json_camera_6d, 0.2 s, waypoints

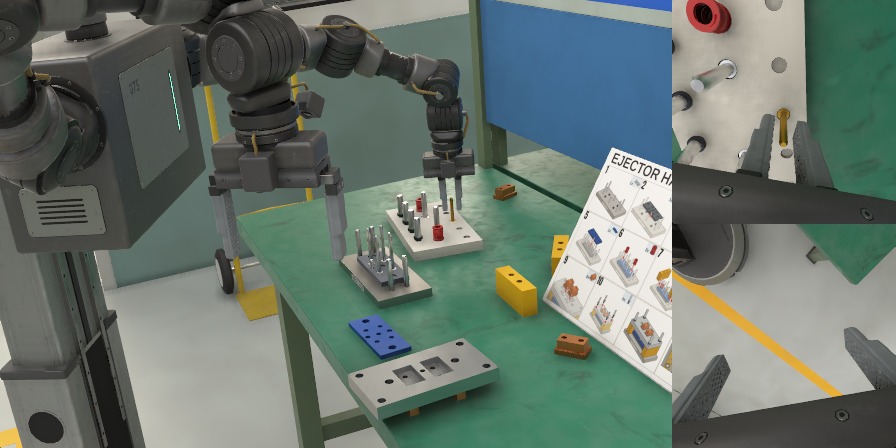R -55 24 928, 12 93 36, 95 0 -31, 110. L 259 -44 1956, 12 93 35, 98 -6 -17, 20. Base. Camera 1568, -11 -93 -36
{"right": {"position": [-0.055, 0.024, 0.928], "rotation": [0.288, -0.378, 0.880, 0.950, 0.001, -0.311], "gripper": 0.110}, "left": {"position": [0.259, -0.044, 1.956], "rotation": [0.137, -0.369, 0.919, 0.983, -0.060, -0.171], "gripper": 0.020}, "base": [0.000, 0.000, 0.000]}

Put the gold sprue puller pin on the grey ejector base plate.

{"right": {"position": [-0.055, 0.024, 0.928], "rotation": [0.288, -0.378, 0.880, 0.950, 0.001, -0.311], "gripper": 0.110}, "left": {"position": [0.259, -0.043, 1.956], "rotation": [0.137, -0.370, 0.919, 0.983, -0.061, -0.171], "gripper": 0.000}, "base": [0.000, 0.000, 0.000]}
